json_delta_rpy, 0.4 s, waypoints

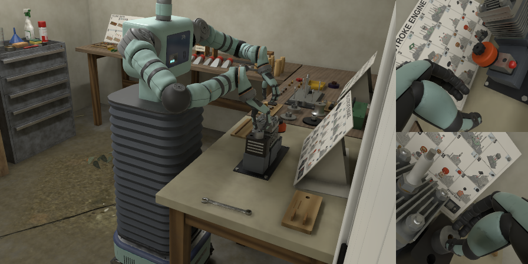R 484 -88 180, 0 0 -100, 100 0 0, 13, tips 13 26 105, 18 52 105, 4 52 105. L 423 218 192, 0 0 -100, -91 42 0, 29, tips 13 -18 104, 17 -60 105, 3 -61 105. Base. Camera 827 -1275 694, -41 82 -41, 89 46 3

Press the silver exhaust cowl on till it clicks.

{"right": {"position": {"x": -11.1, "y": -4.9, "z": 51.3}, "rotation": {"roll": 0.0, "pitch": 0.1, "yaw": 2.9}, "grip": 0.49, "thumb": {"thumb_x": 0.0, "thumb_y": -13.0, "thumb_z": 0.0}, "index": {"index_x": 0.0, "index_y": 13.2, "index_z": 0.3}, "middle": {"middle_x": 0.0, "middle_y": 13.4, "middle_z": 0.0}}, "left": {"position": {"x": 0.7, "y": 0.0, "z": -0.4}, "rotation": {"roll": 0.1, "pitch": 0.0, "yaw": 0.0}, "thumb": {"thumb_x": 0.1, "thumb_y": 0.2, "thumb_z": 0.0}}}
